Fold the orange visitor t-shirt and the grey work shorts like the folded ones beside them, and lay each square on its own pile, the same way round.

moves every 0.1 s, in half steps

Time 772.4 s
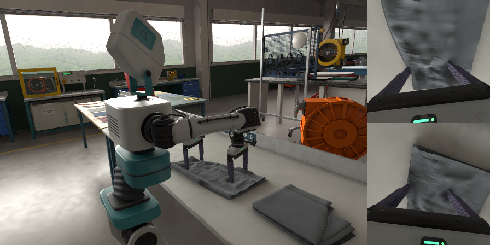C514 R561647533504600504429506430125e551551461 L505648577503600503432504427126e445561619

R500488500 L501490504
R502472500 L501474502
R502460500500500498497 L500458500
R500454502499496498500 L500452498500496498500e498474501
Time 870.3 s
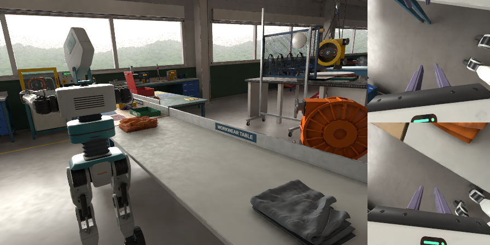C514 R299602748481597515577524441036e381566724 L271602712481597515577524441036e232539646

B550500500
B547500500
B543500500
B538500500
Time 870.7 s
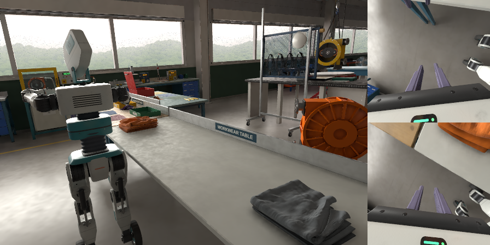C514 R289602766482597515577524441036e371566742 L261602729481597515577524441036e222539664

B534500500
B530500500
B526500500
B521500500
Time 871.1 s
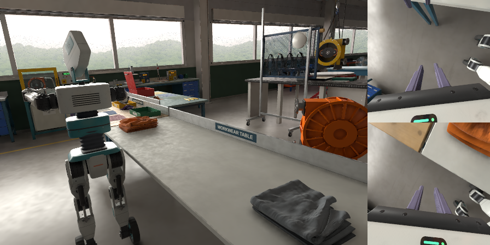C514 R283602777482597515577524441036e364566754 L255602741481597515577524441036e215539676

B517500500
B512500500
B508500500
B503500498
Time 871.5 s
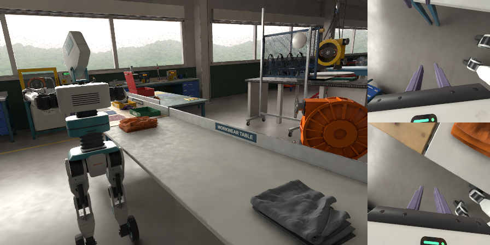C514 R281602781482597515577524441036e362566759 L253602745481597515577524441036e213539681

B502500489
B505500473
R501500502 L501500502 B508500460
R503502505 B508500458
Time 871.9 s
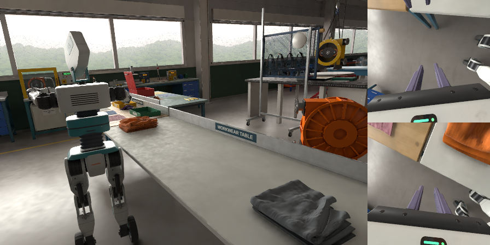C514 R292602787483597517571524434036e369566758 L261602753482597517571524434036e215539691

L502500500 B506499470
B503500488
R497500497 L497500497 B501500498
B500500499
